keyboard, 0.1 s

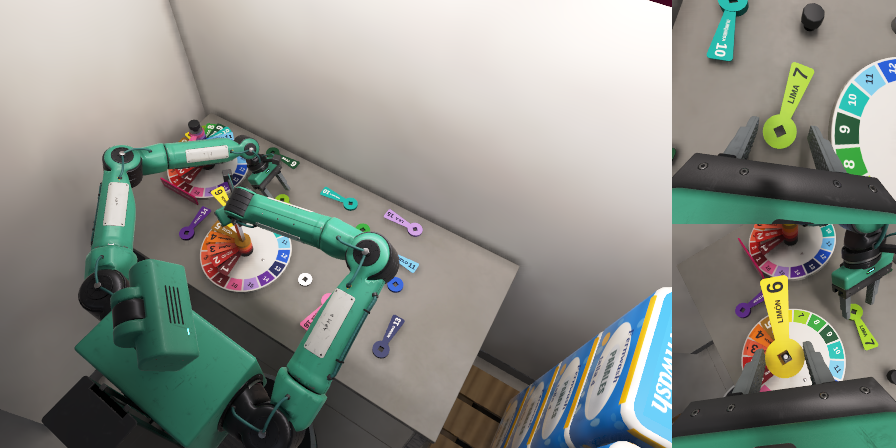R -303 1143 765, -31 84 45, 82 0 57, 49. L -200 1326 965, 46 84 -29, -54 1 -84, 64. Base. Camera 1371, 0 84 54, 100 1 0

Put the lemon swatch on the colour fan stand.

R> f3 x7 L> d1 f6 w1
